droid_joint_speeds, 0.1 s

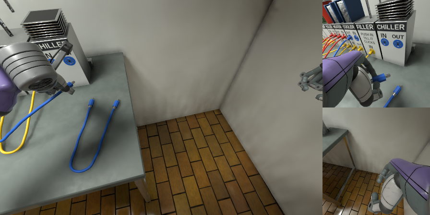R joints 84 89 -64 93 116 -65 -1, 425 -403 191, -26 42 -87, 96 17 -20, 16, tips 17 25 107, 17 68 108, 6 43 74, -10 40 66. L joints 74 64 -59 123 34 -97 121, 493 307 142, 30 -14 -94, -42 -91 0, 3, tips 18 -34 106, 19 -58 109, 7 -45 62, -10 -44 56. Torso joints 469. Base. Head 0 52. Camera 143 0 500, 62 0 -79, 0 -100 0

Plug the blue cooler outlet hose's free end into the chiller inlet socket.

[0.00, 0.01, 0.00, 0.01, 0.00, 0.00, 0.00, 0.84, 0.000, 0.000, 0.000, 0.000, 0.000, 0.000, 0.000, 0.000, 0.000, 0.000, 0.000, 0.000, 0.13, -0.32, 0.10, -0.79, -0.07, -0.32, 0.22, 1.00, 0.000, 0.000, 0.000, 0.000, 0.000, 0.000, 0.000, 0.000, 0.000, 0.000, 0.000, 0.000, 0.000, 0.000, 0.000, 0.00, 0.00, 0.00]
